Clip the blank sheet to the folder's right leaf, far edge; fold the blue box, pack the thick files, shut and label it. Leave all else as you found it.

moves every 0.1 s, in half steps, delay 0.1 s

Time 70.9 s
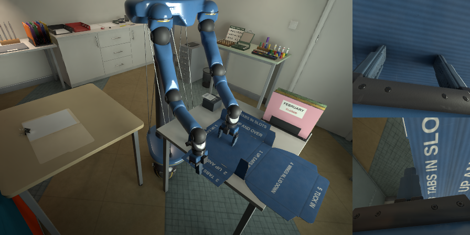C538 R539714410509597479572508569000e502649494 L590714473500600500570500428093e574627546

R511496505
R511488505
R513480507504500498500
R517472510506500495500
R524466518
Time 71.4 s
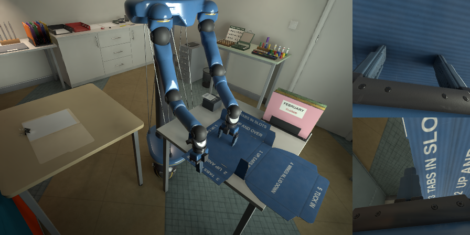C538 R539709410509597479572508569000e502649495 L590714473500600500570500428093e574628546

R531464523506500495500
R537470530508500495500
R542476534508498495500
R544486536
R546496538506500495500
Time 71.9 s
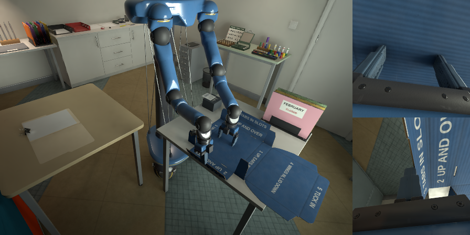C538 R546699417512598482572504570000e504650497 L590714473500600500570500428093e574627546

R542514534506500495500
R532530523507500493500
R513556505513500487500
R497564490520500480500
R500524496520500480500
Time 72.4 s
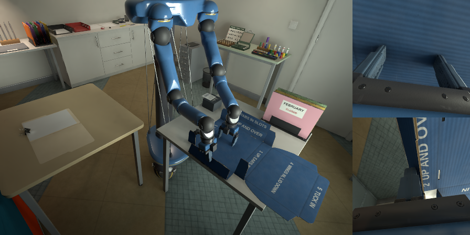C538 R552704422519598489572494569000e505652499 L590714473500600500570500428093e574627546

R513478511516500482500
R529462525511500489500
R537462532
R546472539
R549484543502500502500
